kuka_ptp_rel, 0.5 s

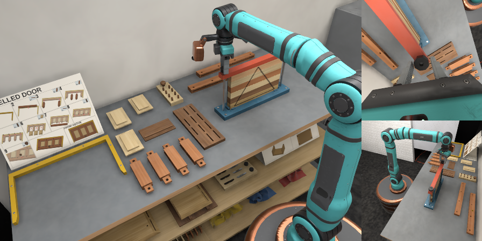R joints -11 -1 90 0 91 -65, 640 110 262, 0 0 -100, -97 24 0, 44. Base. Camera -309 616 915, 72 -22 -66, -35 -93 -8

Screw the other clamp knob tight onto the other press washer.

PTP_REL {A1 -0.04, A2 -0.11, A3 0.13, A4 -0.15, A5 -0.29, A6 -56.20}
